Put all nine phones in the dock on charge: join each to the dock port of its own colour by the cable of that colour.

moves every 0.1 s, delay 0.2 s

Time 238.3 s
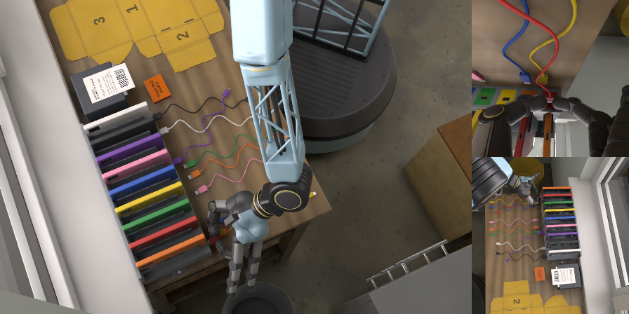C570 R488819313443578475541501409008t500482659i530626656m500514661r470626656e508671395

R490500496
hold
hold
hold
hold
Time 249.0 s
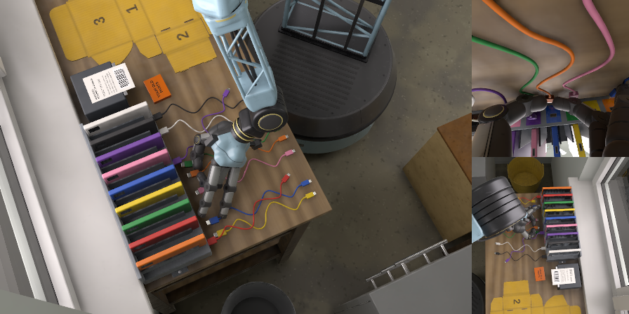C570 R475825356441575470531487406008t500482658i530620661m500514660r470614666e488667413

Rr500492505
Rr500492505
Ri500500499r500504497
Ri500506494r500515489
Rr500517489
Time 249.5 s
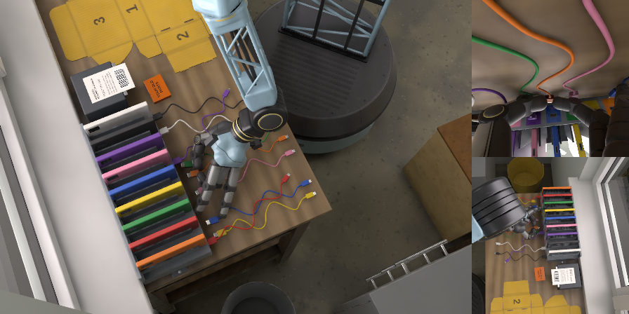C570 R475825356441575470531487406008t500482658i530620661m500514660r470602673e488667413

Rr500516488
Rr500511491
Ri500501499
hold
hold
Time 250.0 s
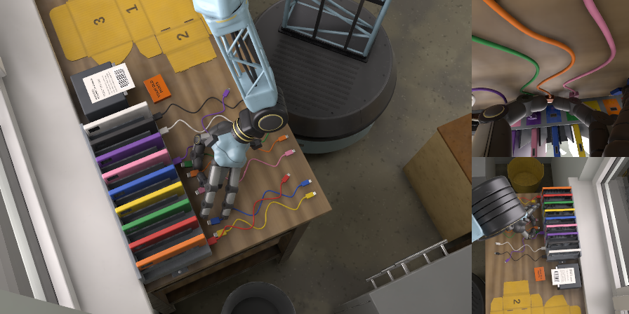C570 R475825357440575470531488406008t500483658i530625656m500514661r470624658e488667412

hold
hold
R501495500
R502487499
R506477493501500501500e510480502
R511472484503498501500e516476499
